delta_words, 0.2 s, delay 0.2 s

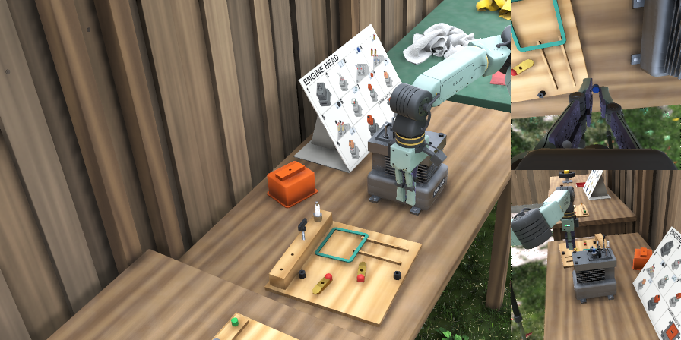R 256 954 1257, -1 100 0, 66 1 76, 10. Base. Camera 1088, -6 56 83, 99 11 0

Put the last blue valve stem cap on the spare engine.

R right 13 up 60 away 88 ccw 3 close 10 B500500500
